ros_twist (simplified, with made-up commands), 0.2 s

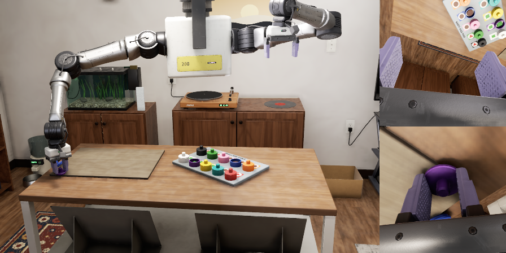R 326 -631 33, 0 0 -100, 59 -81 0, 34. L 448 280 502, 0 0 -100, 0 -100 0, 94. Base. Camera 1953 -140 705, -95 4 -30, 6 100 -3

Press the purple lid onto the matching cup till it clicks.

right_twist: {linear: {x: 0.000, y: 0.000, z: 0.000}, angular: {x: 0.00, y: 0.00, z: 0.00}}
right_gripper: {position: 0.008}
left_twist: {linear: {x: 0.000, y: 0.000, z: 0.000}, angular: {x: 0.00, y: 0.00, z: 0.00}}
left_gripper: {position: 0.094}
cmd_vel: {linear: {x: 0.000, y: 0.000}, angular: {z: 0.00}}
